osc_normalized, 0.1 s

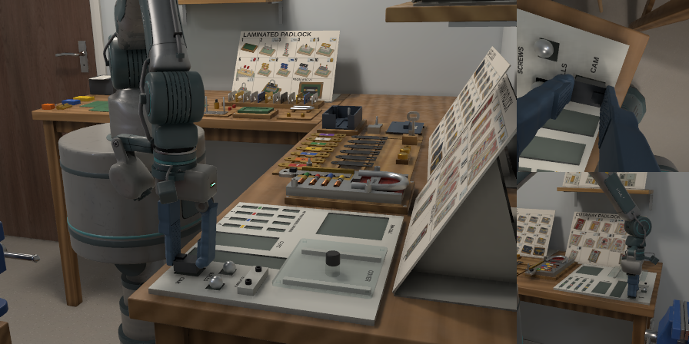R 339 -459 34, -6 0 -100, -100 0 6, 37. Base. Camera 748 -1232 423, -32 90 -29, 95 32 -3

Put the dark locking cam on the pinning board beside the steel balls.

[-0.001, 0.001, -0.024, 0.000, 0.000, 0.000, 0.41, 0.000, 0.000, 0.000]
